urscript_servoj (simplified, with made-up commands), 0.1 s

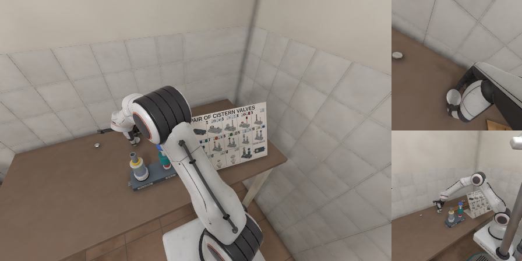R joints -22 35 95 -56 29 66, 732 209 27, 0 0 -100, 98 -19 0, 29, tips 21 31 176, 21 100 178, 9 62 105, -14 57 93, -30 55 84. Torso joints 519. Base. Camera 17 126 737, 64 -28 -71, -40 -92 0
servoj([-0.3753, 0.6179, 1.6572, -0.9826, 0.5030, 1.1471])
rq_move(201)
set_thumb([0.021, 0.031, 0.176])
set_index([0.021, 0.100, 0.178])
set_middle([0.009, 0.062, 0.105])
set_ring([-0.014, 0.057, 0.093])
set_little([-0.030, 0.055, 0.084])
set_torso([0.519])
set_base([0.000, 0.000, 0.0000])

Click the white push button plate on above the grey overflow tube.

servoj([-0.3763, 0.6143, 1.6579, -0.9798, 0.5060, 1.1431])
rq_move(234)
set_thumb([0.023, 0.059, 0.169])
set_index([0.024, 0.074, 0.170])
set_middle([0.009, 0.061, 0.101])
set_ring([-0.014, 0.057, 0.090])
set_little([-0.029, 0.055, 0.081])
set_base([0.000, 0.000, -0.0002])
